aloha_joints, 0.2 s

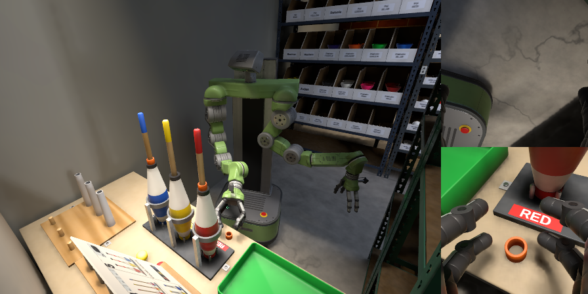R joints -33 -1 46 73 -9 -71 137, 667 54 669, 90 8 -44, 9 -100 0, 46, tips 18 -31 147, 18 31 147, -18 31 147, -18 -31 146. L joints 74 -30 85 51 130 136 -105, 187 561 513, 0 0 -100, 94 33 0, 126, tips 18 74 147, 18 -74 147, -18 -74 147, -18 74 147. Torso joints 339. Base. Camera 1274 258 1341, -84 -31 -45, -32 95 -5
[1.289, -0.517, 1.486, 0.889, 2.261, 2.366, -1.840, 1.00, 0.018, 0.074, 0.147, 0.018, -0.074, 0.147, -0.018, -0.074, 0.147, -0.018, 0.074, 0.147, -0.568, -0.010, 0.803, 1.279, -0.153, -1.242, 2.399, 0.36, 0.018, -0.031, 0.147, 0.018, 0.031, 0.147, -0.018, 0.031, 0.147, -0.018, -0.031, 0.146, 0.339, 0.000, 0.000, 0.000]

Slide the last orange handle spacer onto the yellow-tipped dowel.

[1.289, -0.517, 1.486, 0.889, 2.261, 2.366, -1.840, 1.00, 0.018, 0.074, 0.147, 0.018, -0.074, 0.147, -0.018, -0.074, 0.147, -0.018, 0.074, 0.147, -0.566, -0.001, 0.753, 1.248, -0.202, -1.172, 2.421, 0.29, 0.018, -0.026, 0.145, 0.018, 0.024, 0.145, -0.018, 0.023, 0.145, -0.018, -0.024, 0.145, 0.339, 0.000, 0.000, 0.000]
